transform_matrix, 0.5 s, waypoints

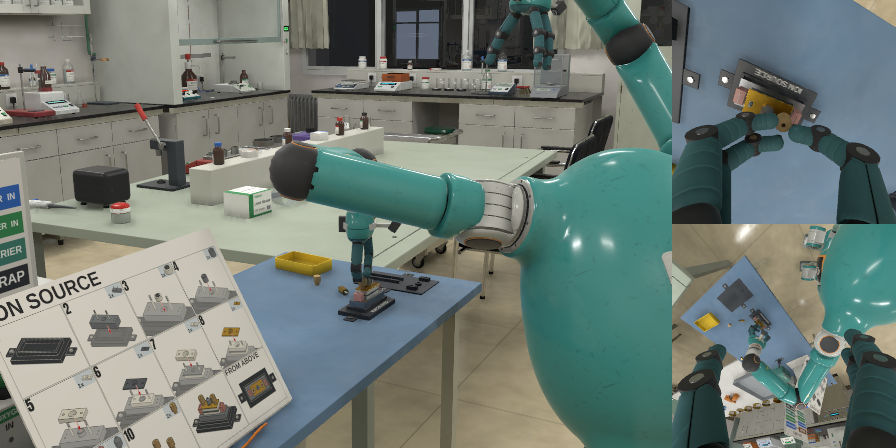R 283 64 507, -3 26 -97, -99 -14 -1, 126, tips 0 -75 146, 12 74 147, -12 74 147. L 385 344 69, 0 0 -100, -87 50 0, 6, tips 0 13 130, 12 -13 132, -12 -7 129. Base. Camera -1019 911 567, 91 -33 -24, -35 -94 -1
right matrix: 0.143 -0.989 -0.028 0.283 -0.955 -0.145 0.257 0.064 -0.259 -0.010 -0.966 0.507; gripper: 0.126; thumb: 0.000 -0.075 0.146; index: 0.012 0.074 0.147; middle: -0.012 0.074 0.147
left matrix: -0.498 -0.867 -0.003 0.385 -0.867 0.498 -0.002 0.344 0.004 0.001 -1.000 0.069; gripper: 0.006; thumb: 0.000 0.013 0.130; index: 0.012 -0.013 0.132; middle: -0.012 -0.007 0.129
base: 0.000 0.000 0.000

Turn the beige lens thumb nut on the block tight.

left matrix: 0.306 -0.952 0.000 0.380 -0.952 -0.306 -0.003 0.344 0.003 0.001 -1.000 0.071; gripper: 0.019; thumb: 0.000 0.019 0.130; index: 0.012 -0.018 0.131; middle: -0.012 -0.016 0.130
